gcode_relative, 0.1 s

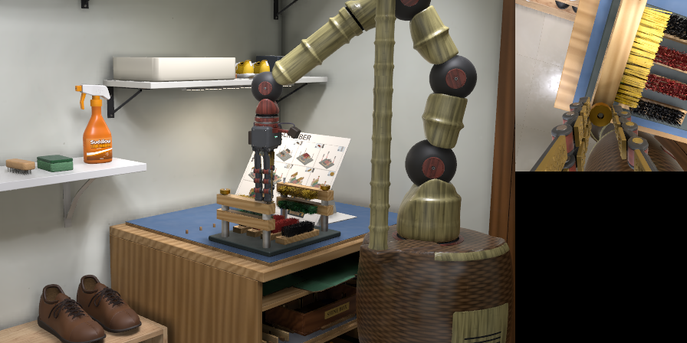R 252 364 179, 1 -1 -100, 67 -74 1, 27. Base. Camera -1406 1107 541, 91 -39 -17, -40 -92 1

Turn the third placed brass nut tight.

G91 G1 X0.0 Y0.0 Z0.0 A-0.1 B0.0 C-12.7 S19.3
